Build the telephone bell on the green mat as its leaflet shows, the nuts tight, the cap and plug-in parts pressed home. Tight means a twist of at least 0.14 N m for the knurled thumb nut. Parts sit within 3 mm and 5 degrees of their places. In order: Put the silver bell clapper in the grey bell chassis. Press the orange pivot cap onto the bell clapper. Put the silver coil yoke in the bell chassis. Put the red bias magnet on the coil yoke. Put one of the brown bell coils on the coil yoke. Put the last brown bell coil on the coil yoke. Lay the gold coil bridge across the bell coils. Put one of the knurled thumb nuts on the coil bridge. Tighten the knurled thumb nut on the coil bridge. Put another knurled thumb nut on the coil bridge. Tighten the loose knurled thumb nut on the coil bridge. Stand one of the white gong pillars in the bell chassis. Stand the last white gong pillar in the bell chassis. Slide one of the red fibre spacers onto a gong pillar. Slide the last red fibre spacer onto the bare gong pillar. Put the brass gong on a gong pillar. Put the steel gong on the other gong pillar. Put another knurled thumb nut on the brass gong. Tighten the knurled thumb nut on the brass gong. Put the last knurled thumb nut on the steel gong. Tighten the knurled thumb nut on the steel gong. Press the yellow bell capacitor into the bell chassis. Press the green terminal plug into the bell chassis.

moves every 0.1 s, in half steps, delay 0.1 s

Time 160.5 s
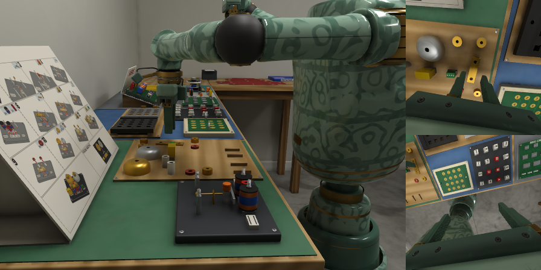C516 R518496533501600500494500600110e539470595 L474560459500600499508501600034e512500398

L500534500
L502520500
L502508500
hold
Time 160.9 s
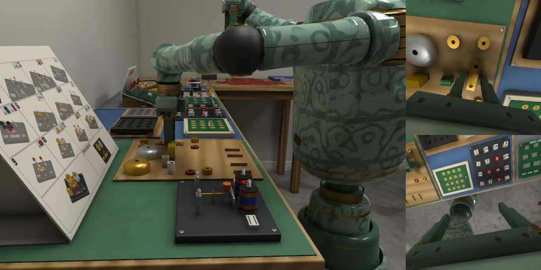C516 R518496533501600500494500600110e539470595 L474568458500600499508501600034e513504399

L500500500
L500500500500500500482
hold
hold
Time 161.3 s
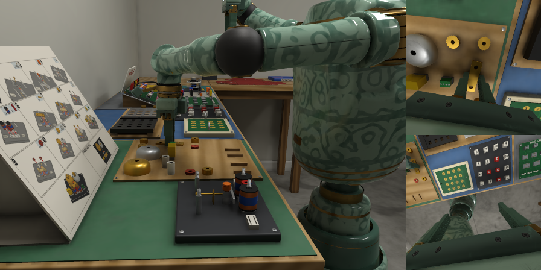C516 R518496533501600500494500600110e538470595 L474568458500600499508501600021e513505399

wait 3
L502482500
L502464498
L506444487500504500500
L512432474500512500500
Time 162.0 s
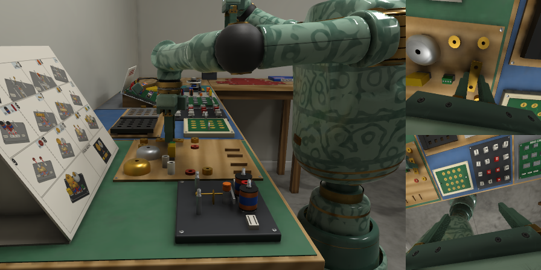C516 R518496533501600500494500600110e538470595 L474563458500600499508501600021e513500397

L524432454500522500500
L531440437500530500500
L536462426500534498500
L538484424500536498500
